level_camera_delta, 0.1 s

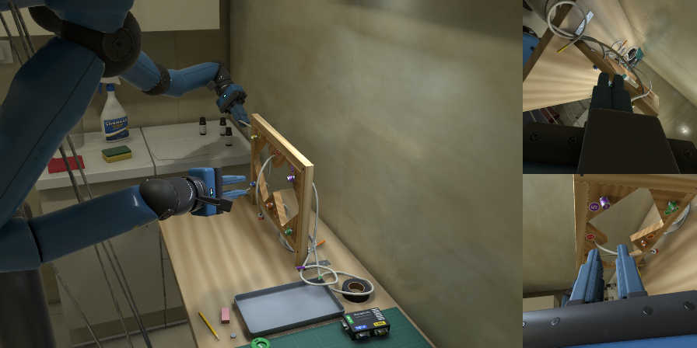R -42 474 926, 63 24 74, 6 93 -35, 20. L -46 521 1475, 46 58 -67, 61 -76 -24, 5. Base. Camera 731, 1 43 90, 100 -2 0

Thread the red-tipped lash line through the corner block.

R500500501500500500500 L457507550507465503495 B500500500
